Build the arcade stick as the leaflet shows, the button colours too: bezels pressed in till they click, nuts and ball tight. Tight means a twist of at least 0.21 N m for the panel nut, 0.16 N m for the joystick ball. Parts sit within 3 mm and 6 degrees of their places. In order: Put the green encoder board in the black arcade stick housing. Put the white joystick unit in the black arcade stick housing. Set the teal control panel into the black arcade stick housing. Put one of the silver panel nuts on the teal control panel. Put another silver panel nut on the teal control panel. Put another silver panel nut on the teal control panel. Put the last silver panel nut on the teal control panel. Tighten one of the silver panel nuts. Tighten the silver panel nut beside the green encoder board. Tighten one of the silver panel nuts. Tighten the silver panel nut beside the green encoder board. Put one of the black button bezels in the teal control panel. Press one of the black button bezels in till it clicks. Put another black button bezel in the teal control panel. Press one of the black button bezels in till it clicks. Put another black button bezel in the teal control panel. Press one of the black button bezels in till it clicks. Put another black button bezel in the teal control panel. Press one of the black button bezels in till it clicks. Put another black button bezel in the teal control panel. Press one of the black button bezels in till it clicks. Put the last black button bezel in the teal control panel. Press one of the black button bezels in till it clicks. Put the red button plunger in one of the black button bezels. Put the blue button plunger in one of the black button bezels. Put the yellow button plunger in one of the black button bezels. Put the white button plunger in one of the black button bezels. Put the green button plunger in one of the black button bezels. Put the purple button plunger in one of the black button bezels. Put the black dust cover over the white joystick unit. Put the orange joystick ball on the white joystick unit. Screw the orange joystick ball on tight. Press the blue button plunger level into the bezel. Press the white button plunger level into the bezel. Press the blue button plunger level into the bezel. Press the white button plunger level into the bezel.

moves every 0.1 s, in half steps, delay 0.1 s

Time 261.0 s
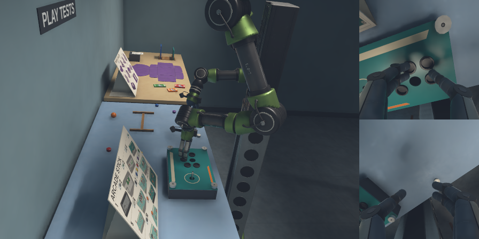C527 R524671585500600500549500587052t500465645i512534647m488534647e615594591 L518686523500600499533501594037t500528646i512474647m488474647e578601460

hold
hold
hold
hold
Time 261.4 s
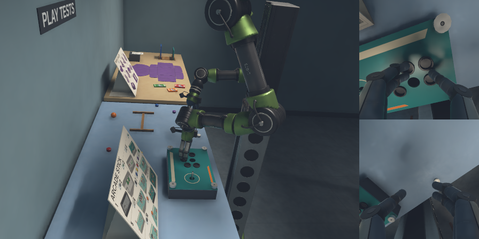C527 R524671586500600500549500587052t500465645i512534647m488534647e615594591 L518687523500600499533501595038t500528646i512473646m488473646e578601460

L499492502t500502499i500498500m500498500
L499478502m500497500
L499462502i500497500
L500456500t500501500i500499500m500499500
L500466500
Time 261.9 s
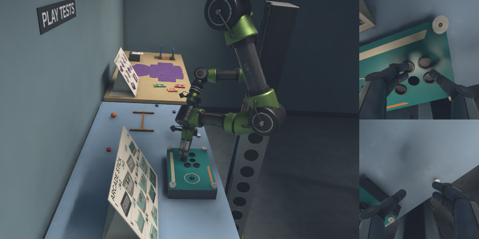C527 R524671586500600500549500587052t500465645i512534647m488534647e615594591 L518683523500600500533500594042t500529645i512471646m488471646e579601459

hold
hold
hold
hold
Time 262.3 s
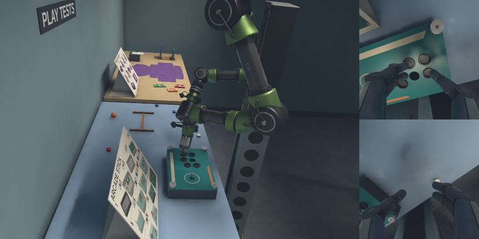C527 R524671586500600500549500587052t500465645i512534647m488534647e615594591 L518680523500600500533500594042t500530645i512471646m488471646e580600459

B501504500
B502516501
B504531502
B505542503
R496496486503500500500 B505544503
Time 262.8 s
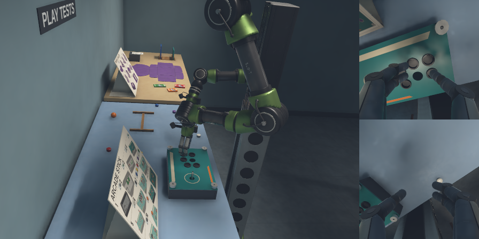C527 R522671580500600499549501587052t500465645i512534647m488534647e612594582 L516680517500600499532501595042t500530645i512471646m488471646e577600449

R496498489 B504536503
B502521502
hold
hold
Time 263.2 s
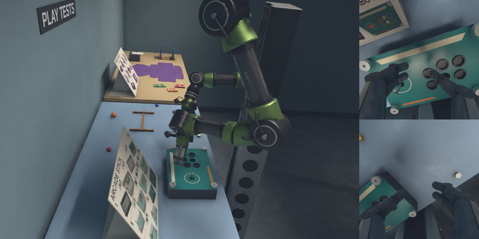C527 R517670563500600501549499587052t500465645i512534647m488534647e609594572 L512680500501600501532499595042t500530645i512471646m488471646e575600439

hold
hold
hold
hold
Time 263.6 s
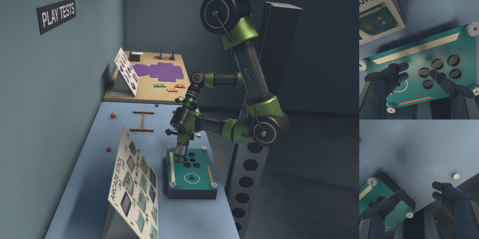C527 R518671567500600499549501587052t500465645i512534647m488534647e609594573 L513680505500600499532501595042t500530645i512471646m488471646e575600440

hold
hold
hold
hold
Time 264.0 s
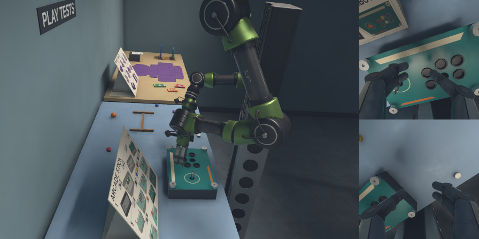C527 R518671565500600500548500587052t500465645i512534647m488534647e609594572 L512680502500600500532500595042t500530645i512471646m488471646e575600439

R477506507500498500500 L479500514500490500500
R451512507500496500500 L453500524500478500500
R415522514 L416500538500470500500
R392528524500496500500 L392502549500468500500
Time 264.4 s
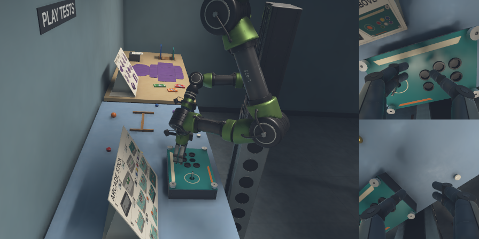C527 R515672566500600500548500588052t500465645i512534647m488534647e607596573 L510680504500600500528500596042t500530645i512471646m488471646e574601441

R381532540500496500500 L375502557500466500500
R383532557500498500500 L370504560500466500500
R396532579500502500500 L369504562500466500500
R412530594500508500500 L370504563500466500500
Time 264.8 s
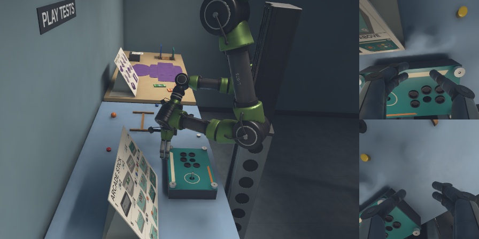C527 R495677573500600500546500589052t500465645i512534647m488534647e584609570 L489680514501600500507500600042t500530645i512471646m488471646e558611453

R438528609500514500500 L372506561499466502500
R462526621500520500500 L373508560500466503500
R490522628500524500500 L373512560500468503500
R511520631502526501500 L373514560502468501500
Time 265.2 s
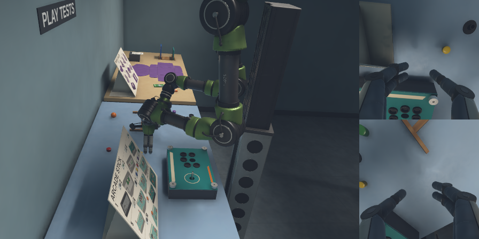C527 R485682591500600499553501585052t500465645i512534647m488534647e569614567 L468682524501600499487501599042t500530645i512471646m488471646e541616464

R532518630503530500500 L375516561500468500500
R546518626503532500500 L375518561500466503500
R559516621503534500500 L376522560500466503500
R569516616501534498500 L377528558500466503500
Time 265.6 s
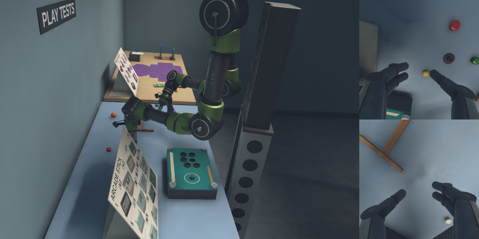C527 R488685609500600499564501576052t500465645i512534647m488534647e562615566 L449685533501600499472501596042t500530645i512471646m488471646e527617472

R578516611501534498500 L381534556500466503500
R583516607501534498500 L389538552500466503500
R590516602501536498500 L411538541500468503500
R592516599502536497500 L435532530500470503500
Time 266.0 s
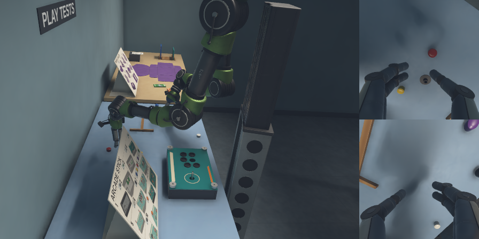C527 R501688630499600499579501561052t500465645i512534647m488534647e554616567 L427691543501600499452501587042t500530645i512471646m488471646e505612486

R596516594502536497500 L465520518500478503500
R600516590502536497500
R600516583501536498500 L499502502
R595516576501534498500
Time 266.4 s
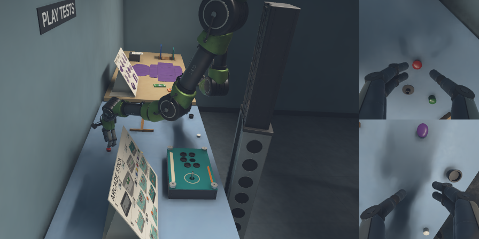C527 R516691646500600499590501544052t500465645i512534647m488534647e549617573 L421694547500600499442500581042t500530645i512471646m488471646e500610489

R579514561501528498500 L502500497500500500500
R561510546501522498500
R537506524
L500498497
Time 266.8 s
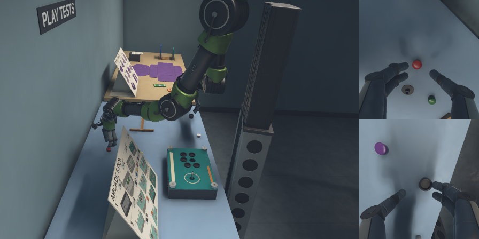C527 R528693656499600499595501530052t500465645i512534647m488534647e548617578 L421695547500600499441500581042t500530645i512471646m488471646e500610489

R507498501501502498500
hold
hold
hold
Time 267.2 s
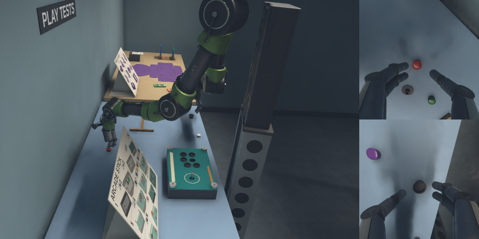C527 R530693657500600499596500528052t500465645i512534647m488534647e548617579 L421695547500600499441500581042t500530645i512471646m488471646e500610489

hold
hold
L502498497
R502498497 L504498495
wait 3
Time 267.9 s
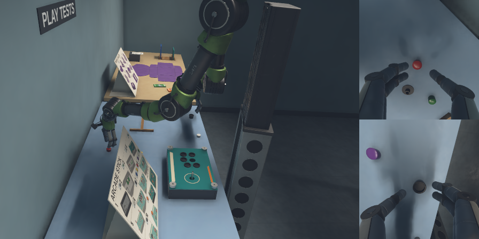C527 R530693657500600499596500528052t500465645i512534647m488534647e548617579 L421694546500600499441500581042t500530645i512471646m488471646e500610489

hold
R501514496t500505500i500495500m500495500
R501528493
R501536493i500495500m500495500
R501532496503500500500t500505500i500495500m500495500
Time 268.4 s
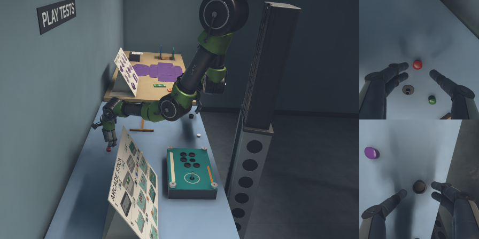C527 R530696657500600499596500527045t500469645i512531647m488531647e548617579 L421694546500600499441500581042t500530645i512471646m488471646e500610489

R502520497t500505500i500494500m500495500
R502510497m500495500
Rt500505500i500494500m500495500
Rt500505500i500494500m500495500
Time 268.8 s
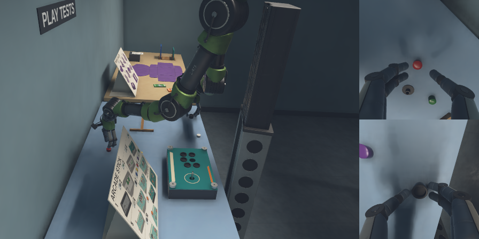C527 R530700657500600500596500528035t500474645i512525647m488525647e548617579 L421694546500600499441500581042t500530645i512471646m488471646e500610489

Ri500494500m500495500
Rt500504500i500494500m500495500
Rt500499500i500499500m500494500
Rt500501499i500498499m500499499
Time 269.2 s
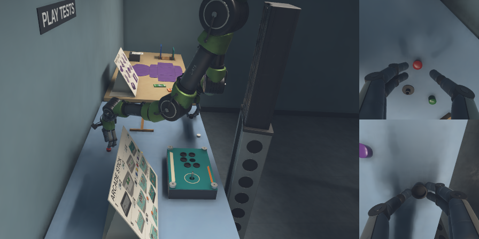C527 R530700657500600500596500527027t500477646i512521647m488521647e548617579 L421694546500600499441500581042t500530645i512471646m488471646e500610489

R501490498t500506498i500495498m500496498
R501476498t500512496i500491497m500494497
R486464489500494500500t500511497i500493498m500494498
R460462470500484500500i500493498
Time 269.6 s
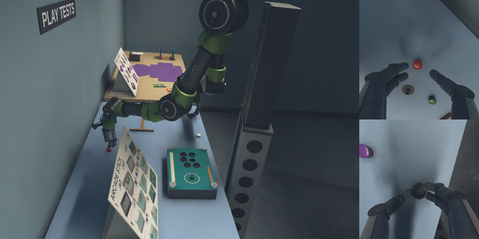C527 R530698657500600500596500528025t500478645i512520647m488520646e548617578 L421694546500600499441500581042t500530645i512471646m488471646e500610489

R429464451500472500500t500508498i500492498
R407464434499460502500
R399462422499454502500t500509497m500493498
R398462416499452502500t500510497i500491497m500492498
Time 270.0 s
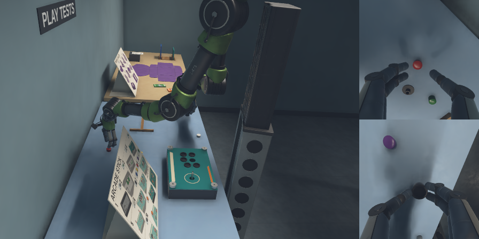C527 R519692649501600500591499542025t500478645i512520647m488520646e549617573 L421694546500600499441500581042t500530645i512471646m488471646e500610489

R403464413499450502500t500512496i500490496m500491497
R407464411499450502500i500489496
R416466407499450502500
R421466404499450502500
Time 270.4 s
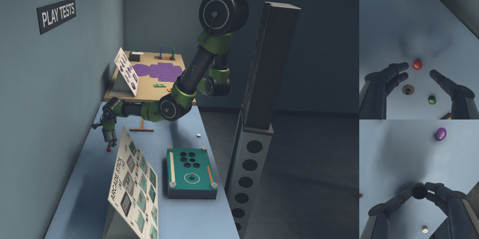C527 R503686635501600500575499566024t500478645i512520646m488519646e553616569 L421694546500600499441500581042t500530645i512471646m488471646e500610489

R430468398499450502500
R440468393499450502500
R449470388499452502500
R461472382499452502500
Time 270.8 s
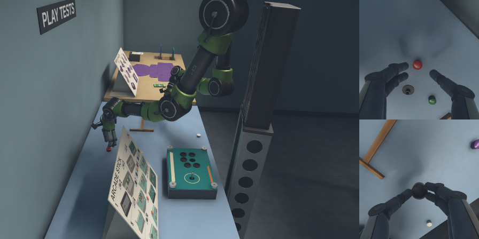C527 R491681619501600501554499584024t500478645i512519646m488519646e558616569 L421695546500600499441500581042t500530645i512471646m488471646e500610489

R474474375499452502500
R489476366499452502500
R504480360497454500500
R518484358497458500500
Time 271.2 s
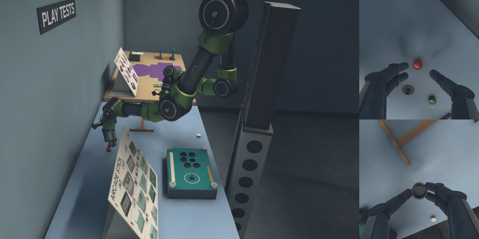C527 R487677599500600501530499595024t500478645i512519646m488519646e566615568 L421695546500600499441500581042t500530645i512471646m488471646e500610489

R533488360497464500500
R546490362499470502500
R556492366497476500500
R565496370497480500500
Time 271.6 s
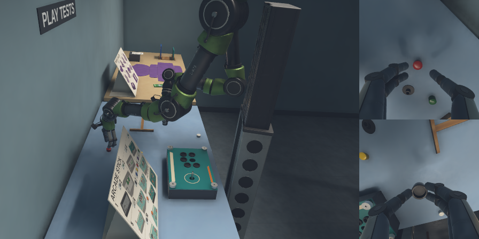C527 R491675576500600501510499599024t500478645i512519646m488519646e578612573 L421695546500600499441500581042t500530645i512471646m488471646e500610489

R571498372497484500500
R574500375497488500500
R578500376
R579500379
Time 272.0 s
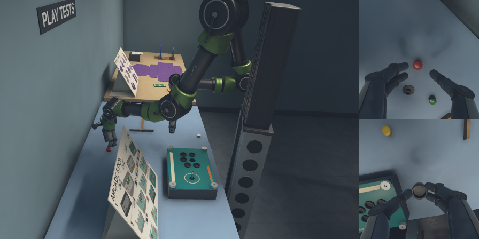C527 R502675556500600501501499600024t500478645i512519646m488519646e588608587 L421694546500600499441500581042t500530645i512471646m488471646e500610489

R582502378
R582502378497504500500
R581502383497506500500
R577502387496508502500
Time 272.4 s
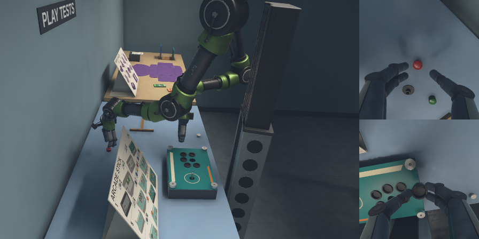C527 R513675539500600502500498600024t500478645i512519646m488519646e584606603 L421694546500600499441500581042t500530645i512471646m488471646e500610489

R567502400496508502500
R554502420497508500500
R539500442497508500500
R528500458
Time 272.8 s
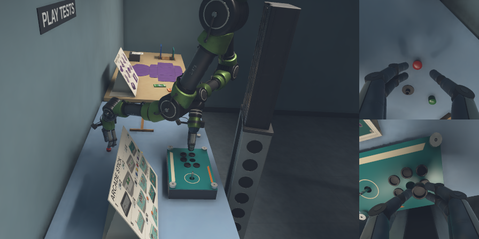C527 R525675521500600501505499600024t500478645i512520646m488519646e565608614 L421694546500600499441500581042t500530645i512471646m488471646e500610489

R518500474
R511500486498502499500
R505500494
hold
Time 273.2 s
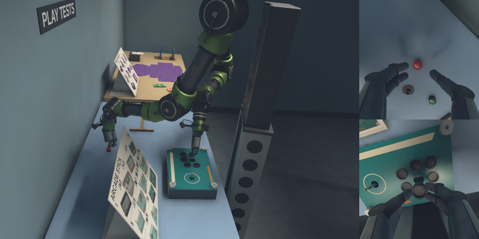C527 R528675517500600500507500600024t500478645i512520646m488519646e562609613 L421694546500600499442500581042t500530645i512471646m488471646e500610489

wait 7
R503500500
hold
hold
hold
hold
hold
R493520499
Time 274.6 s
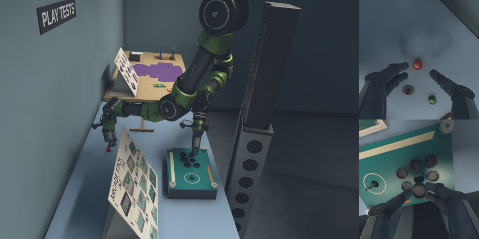C527 R528676517500600500508500600024t500478645i512520646m488519646e562609614 L421694546500600499441500581042t500530645i512471646m488471646e500610489

R487538500
R487548500
R493542499
R498532499
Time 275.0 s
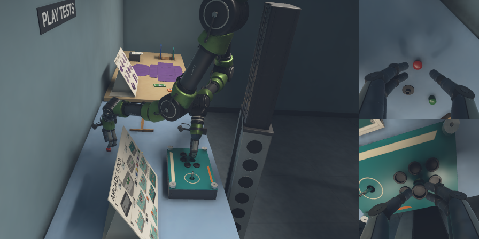C527 R526681517500600500508500600024t500478645i512520646m488519646e563610612 L421694546500600499441500581042t500530645i512471646m488471646e500610489

R500524497
R501518498
R501514498
R501510498
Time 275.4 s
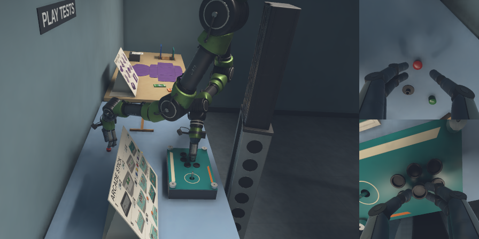C527 R526686517500600500508500600024t500478645i512520646m488519646e563610611 L421694546500600499441500581042t500530645i512471646m488471646e500610489

hold
hold
hold
Rt500506499i500495499m500495499
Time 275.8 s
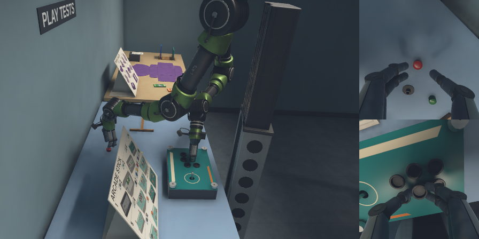C527 R526686517500600500508500600024t500478645i512519646m488519646e563610610 L421694546500600499441500581042t500530645i512471646m488471646e500610489

Rt500501500i500499500m500500501
Rt500499500i500501500m500502500
Rt500497500i500503500m500503500
Rt500496499i500504499m500504499
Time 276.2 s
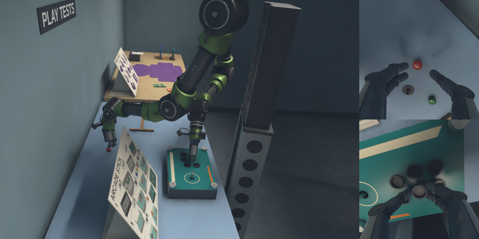C527 R526686517500600500508500600028t500476645i512521647m488521647e563610610 L421694546500600499441500581042t500530645i512471646m488471646e500610489

Rt500497500
Ri500504500m500503500
Rm500502500
Rm500502500
Rt500499500
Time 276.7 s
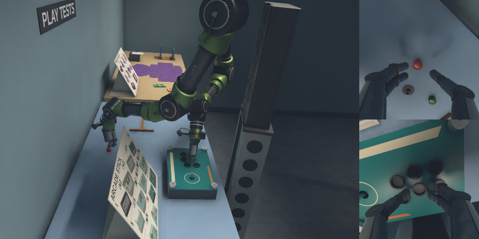C527 R526686517500600500508500600035t500473645i512526647m488525646e563610610 L421694546500600499441500581042t500530645i512471646m488471646e500610489

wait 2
R502494497
R503490490
R501490473
R501496457
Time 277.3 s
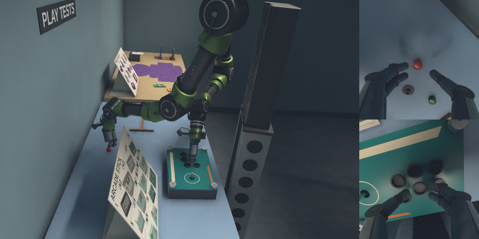C527 R526685516500600500508500600037t500472645i512526647m488526646e562610610 L421694546500600499441500581042t500530645i512471646m488471646e500610489

R500504459
R500508472
R500512487
R501512496
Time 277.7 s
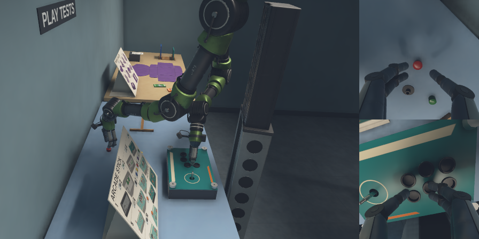C527 R525686511500600500508500600037t500472645i512526647m488526646e559612606 L421695546500600499441500581042t500530645i512471646m488471646e500610489

hold
hold
R503506500
Rm500500501
hold
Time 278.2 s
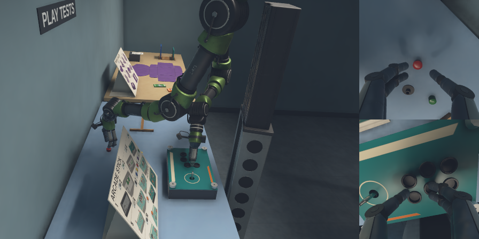C527 R525687511500600500508500600037t500472645i512527646m488526646e559612606 L421694546500600499441500581042t500530645i512471646m488471646e500610489

hold
R503492500t500497501i500503501m500503501 L501514496t500496500i500505500m500505500
R500480503m500504501 L499528494
R483472518 L499538494t500496500
R460470537t500499500i500501500m500501500 L501534496t500496500i500505500m500505500
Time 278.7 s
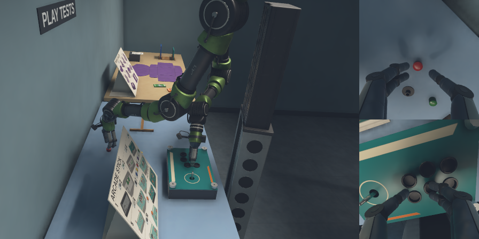C527 R525685511500600500508500600042t500470646i512529647m488529647e560612606 L421697546500600499442501581035t500527645i512474646m488475646e499609490

R441474561 L502522497t500496500i500505500m500504500
R433476577 Lt500496500m500504500
R435478589 L501502498t500496500i500505500m500504500
R437482595 Lt500496500i500505500m500504500
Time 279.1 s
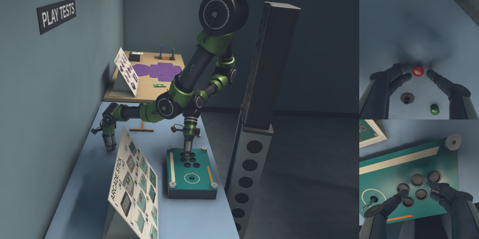C527 R517681519501600500508500600043t500470646i512529647m488529647e567611606 L421701546500600499442501581027t500523645i512479646m488478646e498608490

R440484598 Lt500496500m500504500
R442486602 Lt500496500i500505500m500504500
R445488602 Lt500496500i500505500m500504500
R446490606 Lt500501500i500505500m500504500
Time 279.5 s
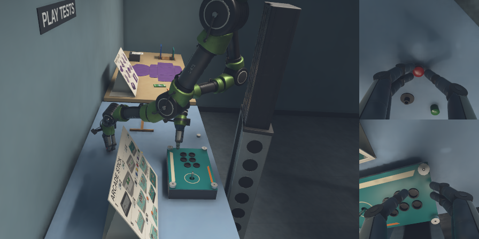C527 R506678537501600499508501600043t500470646i512529647m488529647e582609596 L421701546500600499442500581018t500518645i512484647m488483646e497608490

R449492605 Lt500499500i500501500m500501500
R451492609 Lt500494498i500504498m500503499
R454494609 Lt500488496i500507497m500506498
R456496610503502500500 Lt500485494i500510496m500509496
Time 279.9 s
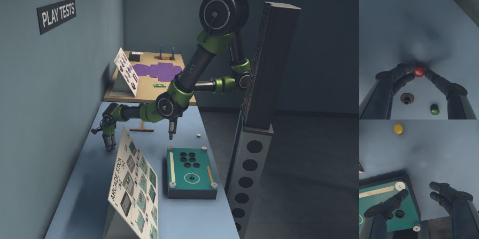C527 R497677554500600499508501600043t500470646i512529647m488529647e583610582 L421701546500600499441500581016t500518645i512485647m488484647e497608490

R457496612503510500500 Lm500510496
R459498613503520500500 Li500511496m500511496
R460498614503532500500 Lt500491497i500509497m500509497
R460500614503542500500 Lt500493498i500508497
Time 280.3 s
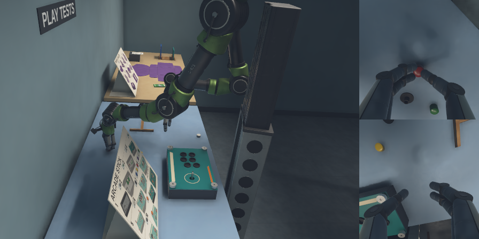C527 R490676572500600498514502599043t500470646i512529647m488529647e576612572 L420701546500600500441500581007t500512643i512488646m488486646e497608490

R462502615504548498500 Lt500492497i500508497m500509497
R462502615504550498500
R465502615503550500500
R466502616503550500500
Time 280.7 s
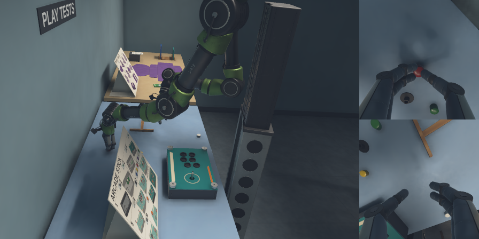C527 R484677591500600499539501592043t500470646i512529647m488529647e566615569 L420700546500600500441500581007t500512643i512488646m488487646e497608490

R469504616503550500500
R469504616503550500500
R472506616503550500500
R472506616503550500500
